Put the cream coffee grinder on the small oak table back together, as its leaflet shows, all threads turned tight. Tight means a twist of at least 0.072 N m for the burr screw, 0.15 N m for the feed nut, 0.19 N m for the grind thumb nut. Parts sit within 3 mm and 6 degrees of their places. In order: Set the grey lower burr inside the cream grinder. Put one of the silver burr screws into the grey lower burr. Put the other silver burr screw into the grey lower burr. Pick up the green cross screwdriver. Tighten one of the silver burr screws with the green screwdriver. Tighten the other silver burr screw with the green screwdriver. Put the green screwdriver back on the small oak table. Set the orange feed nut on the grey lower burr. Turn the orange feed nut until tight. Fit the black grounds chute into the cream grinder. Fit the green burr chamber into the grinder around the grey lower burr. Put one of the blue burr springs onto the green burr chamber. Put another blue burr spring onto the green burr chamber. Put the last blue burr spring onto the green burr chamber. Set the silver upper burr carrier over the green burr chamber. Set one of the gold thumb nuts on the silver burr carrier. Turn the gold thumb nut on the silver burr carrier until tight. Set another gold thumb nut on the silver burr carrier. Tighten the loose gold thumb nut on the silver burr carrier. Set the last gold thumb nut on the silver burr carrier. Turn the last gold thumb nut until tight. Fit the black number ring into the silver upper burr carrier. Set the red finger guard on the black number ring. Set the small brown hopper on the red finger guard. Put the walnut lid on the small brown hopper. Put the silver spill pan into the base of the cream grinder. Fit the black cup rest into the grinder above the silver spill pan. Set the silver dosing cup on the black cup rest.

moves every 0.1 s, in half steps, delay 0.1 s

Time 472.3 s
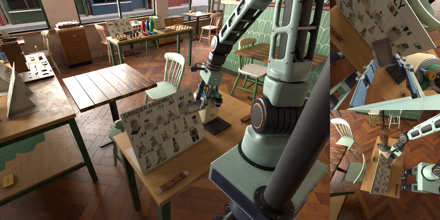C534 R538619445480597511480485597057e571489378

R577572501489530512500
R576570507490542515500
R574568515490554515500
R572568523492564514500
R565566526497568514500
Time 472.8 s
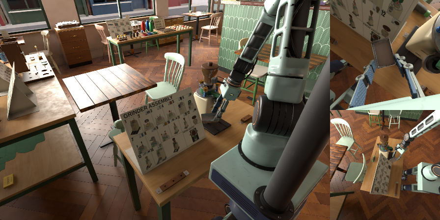C534 R560640446471595508514496599057e585497397

R563564527502570513500
R556562530506568510500
R548560533507564508500
R527552542506550506500
R506542548505534503500
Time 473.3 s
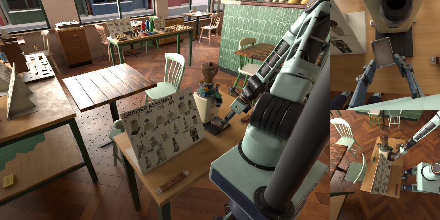C534 R576658454472592528571500570057e619515403

R487532545502518501500
R478522536
R485510519
R494502506503500499500
hold
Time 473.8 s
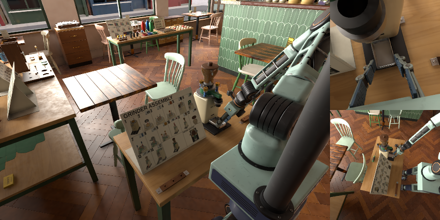C534 R575666464476591533581501558057e628529409

hold
R500500500
R503502499
R506504501502500501500
R505508503
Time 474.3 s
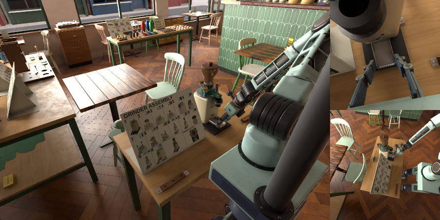C534 R575666464476591534582500558057e629530409

R501508503
R496508503
R495508504
R500500500
hold
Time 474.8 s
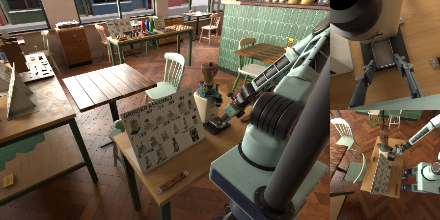C534 R575668465476591535582499558057e631533409

hold
hold
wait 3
R497498501
R497498501499500502500
R497500501
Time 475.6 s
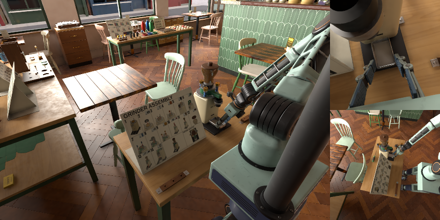C534 R575668465475590535582500558057e631532409

R499502502
R499504502
R499506502
R499508502
R499506502
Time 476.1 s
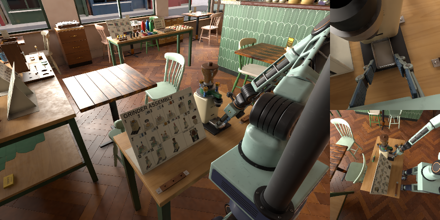C534 R575669465475591535582501558057e631533410

R499504502
hold
R500500500
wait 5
R499498502
R499496502502498501500
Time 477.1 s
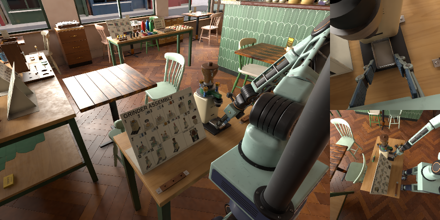C534 R575670465475591534582500558057e631534410

R499494502
R498492504
R500494504
R500500500500500500500
R499502502
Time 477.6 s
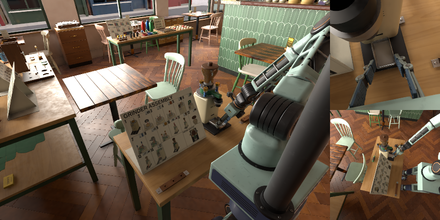C534 R575668465475591534581501558057e630532410

R499502502502500501500
hold
hold
hold
hold
R496498503
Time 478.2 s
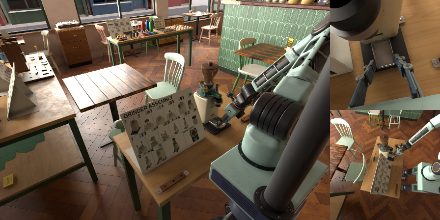C534 R575669465475590535582500558057e631533409

R496496503503500499500
R496494503503498499500
R496494503
R495498504
R495502504
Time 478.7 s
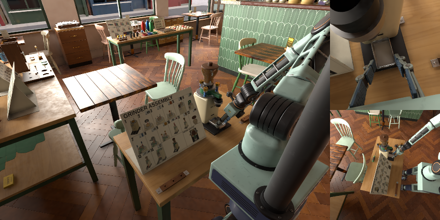C534 R575668465476591535582500558057e630532410

R500500500500500500500
R497500501
hold
hold
R499500502502498501500
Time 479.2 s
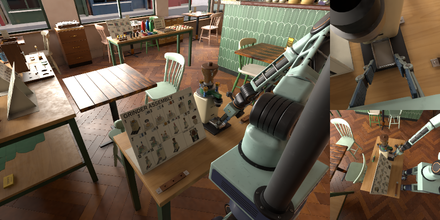C534 R575668465476591535582499557057e630532410

hold
R496498503
R497498505501498503500
R499496506
hold
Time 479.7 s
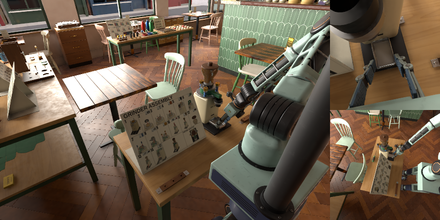C534 R575668465475591534581500558057e630532410

R500498509
R500500500500500500500
hold
hold
hold
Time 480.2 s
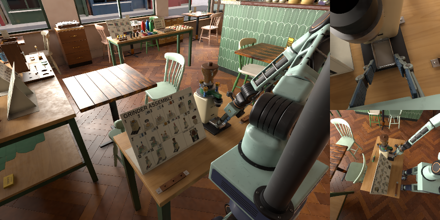C534 R575668465475591534581500558057e629531410

hold
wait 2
R499498502
R501498503502500501500
R501500503
R501504503
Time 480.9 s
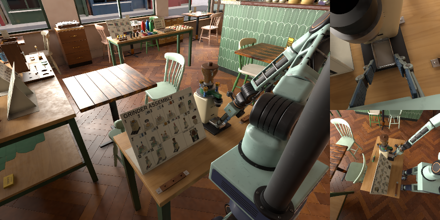C534 R575668465475591534581500558057e629531410

R498506504
R499500502
hold
hold
hold
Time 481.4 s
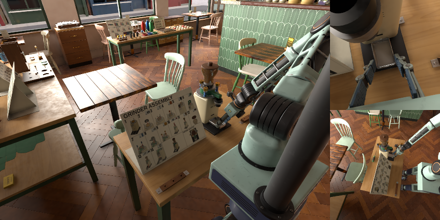C534 R575668465475591534581500558057e629531410

hold
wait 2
R500500500503500499500
R499500497
R499502497
R501506498
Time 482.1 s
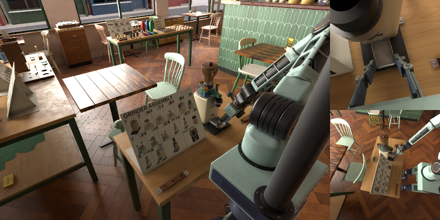C534 R575668465476590535581499558057e631532409

R501506498
R501506498
R500506500
R500506500
R500500500
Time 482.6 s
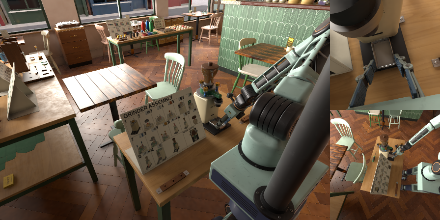C534 R575670465475590535581500558057e632534409

hold
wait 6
R499500502
R498500504
R497500505
R497500505500500500500
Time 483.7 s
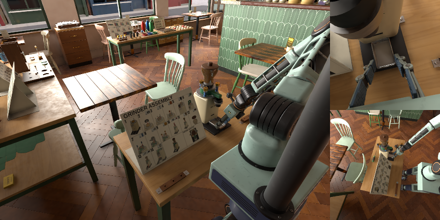C534 R575670465476590535582500558057e631534410

R500500500
hold
hold
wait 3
R500500500500500500510
R500500500500500500509
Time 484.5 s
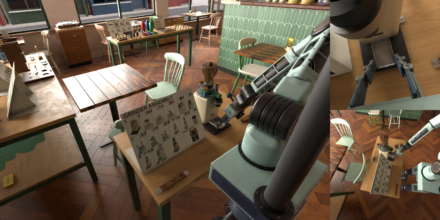C534 R575670465476590535581500558057e631534410

hold
hold
hold
hold
R506482494499500502500
R513464489499502502513
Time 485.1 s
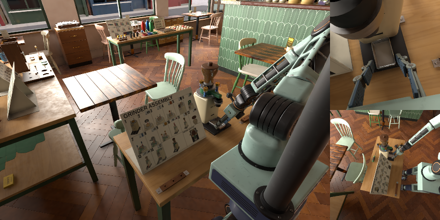C534 R575670465476590535581500558066e631534410

R528460490498514499500
R546470500496530498500
R564486512496548498500e515492472
R580498520498564499500
R588504527501570498500
